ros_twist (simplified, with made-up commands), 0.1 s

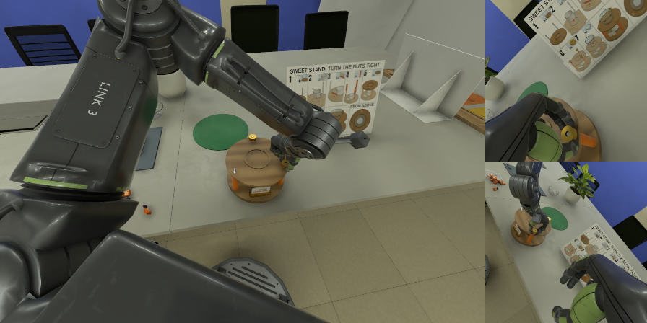R 423 -320 344, -2 -1 -100, 51 86 -2, 36, tips 15 21 125, 23 72 125, 6 73 125, -10 40 66, -22 39 60. L 429 6 131, -2 1 -100, -93 -36 1, 21, tips 16 -28 124, 24 -63 126, 6 -65 126, -10 -40 66, -21 -39 59. Base. Head 20 50. Camera 94 23 510, 60 22 -77, 34 -94 0

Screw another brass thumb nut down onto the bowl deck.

right_twist: {linear: {x: 0.000, y: 0.000, z: 0.000}, angular: {x: 0.00, y: 0.00, z: 0.00}}
right_gripper: {position: 0.036}
right_thumb: {thumb_x: 0.000, thumb_y: 0.000, thumb_z: 0.000}
right_index: {index_x: 0.000, index_y: 0.000, index_z: 0.000}
right_middle: {middle_x: 0.000, middle_y: 0.000, middle_z: 0.000}
right_ring: {ring_x: 0.000, ring_y: 0.000, ring_z: 0.000}
right_little: {little_x: 0.000, little_y: 0.000, little_z: 0.000}
left_twist: {linear: {x: 0.000, y: 0.000, z: 0.000}, angular: {x: -0.10, y: 0.00, z: -1.86}}
left_gripper: {position: 0.005}
left_thumb: {thumb_x: -0.002, thumb_y: -0.019, thumb_z: -0.004}
left_index: {index_x: 0.000, index_y: 0.000, index_z: 0.000}
left_middle: {middle_x: 0.000, middle_y: 0.000, middle_z: 0.000}
left_ring: {ring_x: 0.000, ring_y: 0.000, ring_z: 0.000}
left_little: {little_x: 0.000, little_y: 0.000, little_z: 0.000}
cmd_vel: {linear: {x: 0.000, y: 0.000}, angular: {z: 0.00}}
head: {pan: 0.00, tilt: 0.00}
